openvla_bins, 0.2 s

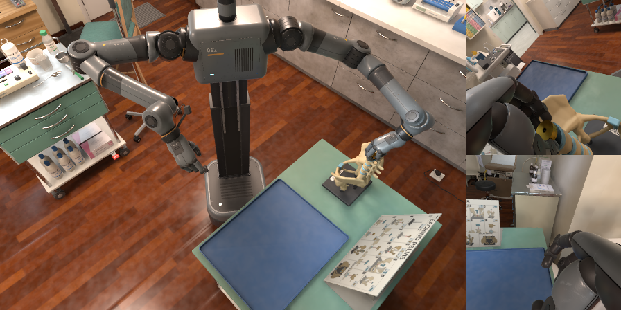R -106 26 1099, 46 35 82, 26 82 -51, 28, tips 17 16 108, 27 77 109, 6 43 74, -13 40 67. L 574 -1 1304, -1 57 82, 95 -25 18, 24, tips 17 -26 124, 25 -67 125, 6 -65 125, -14 -42 56. Base. Camera 1389, -3 -57 -82

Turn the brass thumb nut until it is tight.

128 128 128 128 128 128 73 128 128 128 128 128 128 128 128 128 128 128 128 127 128 129 126 89 71 80 128 131 128 128 125 128 128 125 128 128 128 129 128 128 128
